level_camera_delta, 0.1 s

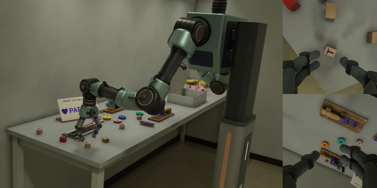R 187 325 1928, -30 91 30, -14 27 -95, 38, tips 0 -28 146, 12 27 147, -12 27 147. L -205 523 1346, 0 100 0, 88 0 47, 38, tips 0 28 145, 12 -27 147, -12 -27 147. Base. Camera 1346, 2 22 97, 100 -8 0

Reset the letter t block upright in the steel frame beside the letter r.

R500500500500500500501t500500500i500500500m500500500 L500520499500504501501t500500500i500500500m500500500 B500500500
